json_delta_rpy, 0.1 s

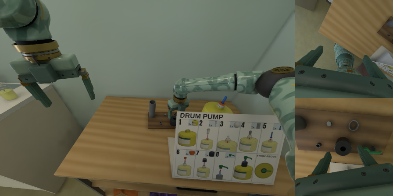R 512 -316 87, -1 -1 -100, 0 -100 1, 72. L 458 129 363, 0 0 -100, 0 -100 0, 110. Base. Camera 164 -25 547, 76 -23 -61, -29 -96 0

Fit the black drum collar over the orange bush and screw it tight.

{"right": {"position": {"x": -0.1, "y": 0.8, "z": -5.1}}}
